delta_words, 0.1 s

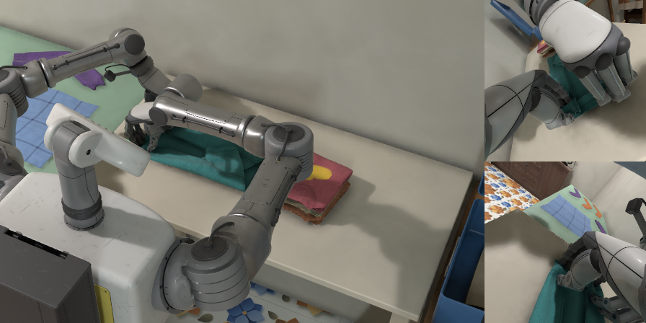R -218 1400 1507, -2 100 1, -89 -2 46, 22, tips 15 31 134, 25 69 136, 6 69 135, -11 70 131. L -171 1401 1598, 3 100 -2, -89 3 46, 23, tips 15 -31 134, 25 -69 136, 6 -71 135, -11 -69 131. Base. Camera 2219, 2 69 72, 100 -2 0

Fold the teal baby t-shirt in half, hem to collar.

R right 4 down 3 near 2 tipaway 0 close 8t501504500i500495500m500495500r500495500 L right 4 down 2 near 1 tipright 1 close 8t501496500i500506500m500505500r500505500
